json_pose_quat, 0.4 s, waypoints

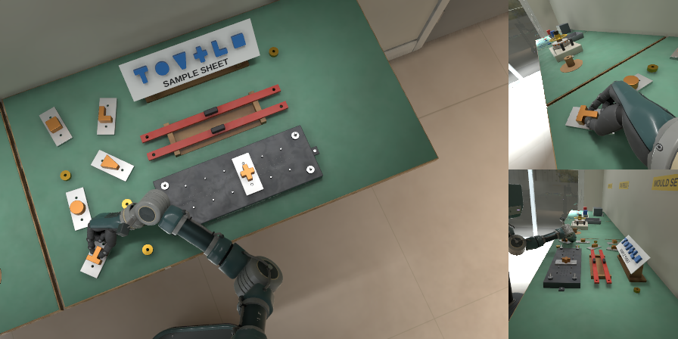R 405 199 29, -66 39 -65, 51 86 0, 3, tips 15 31 124, 17 55 126, 6 44 68, -10 40 60, -21 40 54. Base. Camera 191 -206 1485, 27 -2 -96, -7 -100 0
{"arm": {"position": [0.405, 0.199, 0.029], "rotation": [0.406, -0.241, -0.874, -0.112], "gripper": 0.003, "thumb": [0.015, 0.031, 0.124], "index": [0.017, 0.055, 0.126], "middle": [0.006, 0.044, 0.068], "ring": [-0.010, 0.040, 0.060], "little": [-0.021, 0.040, 0.054]}, "base": [0.000, 0.000, 0.000]}

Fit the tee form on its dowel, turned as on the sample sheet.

{"arm": {"position": [0.423, 0.176, 0.075], "rotation": [0.391, -0.338, -0.842, -0.157], "gripper": 0.000, "thumb": [0.018, 0.048, 0.119], "index": [0.019, 0.039, 0.119], "middle": [0.006, 0.044, 0.063], "ring": [-0.010, 0.041, 0.057], "little": [-0.021, 0.040, 0.052]}}
